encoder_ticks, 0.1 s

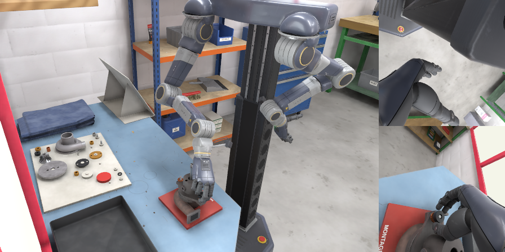R joints 9 27 -80 80 5 -52 17, 403 109 102, 16 -11 -98, 58 82 0, 26, tips 15 26 124, 24 68 126, 6 67 125, -10 40 66, -22 39 59. L joints -17 -63 -17 120 0 -103 0, -148 186 191, -91 39 -14, -2 29 96, 96, tips 15 12 123, 21 -106 124, 4 -106 125, -13 -107 122, -28 -104 102. Torso joints 717. Base. Camera 1070 609 869, -66 -56 -50, -66 75 3
2149,2355,1141,2956,2110,1455,2239,26,15,26,124,24,68,126,6,67,125,-10,40,66,-22,39,59,1852,1336,1853,3410,2043,876,2051,96,15,12,123,21,-106,124,4,-106,125,-13,-107,122,-28,-104,102,717,0,0,2048

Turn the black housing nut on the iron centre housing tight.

2134,2351,1154,2952,2090,1444,2268,19,15,31,124,24,63,125,6,64,125,-10,40,66,-21,39,60,1852,1336,1853,3410,2043,876,2051,96,15,12,123,21,-106,124,4,-106,125,-13,-107,122,-28,-104,102,717,0,0,2048
